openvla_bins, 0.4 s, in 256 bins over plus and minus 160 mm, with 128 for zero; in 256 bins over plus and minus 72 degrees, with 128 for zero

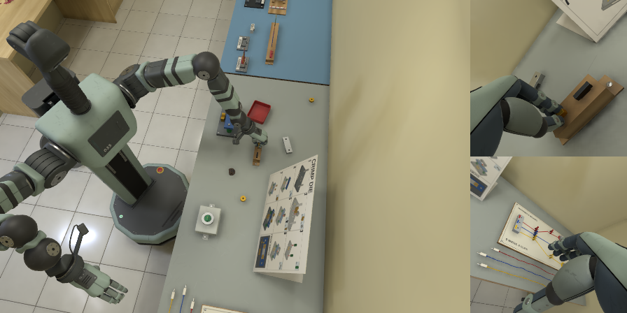R -335 333 793, 1 45 89, 83 49 -26, 81, tips 13 -10 103, 18 89 104, 3 90 105, -11 90 102. L 109 -52 1364, 1 45 89, -99 -14 8, 1, tips 12 -32 105, 20 -45 106, 6 -47 105, -8 -34 52. Base. Camera 1241, -1 -45 -89

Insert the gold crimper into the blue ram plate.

128 128 128 128 128 128 255 128 128 128 128 128 128 128 128 128 128 128 128 128 126 125 128 128 128 0 128 128 128 128 128 128 128 128 128 128 128 126 128 128 128
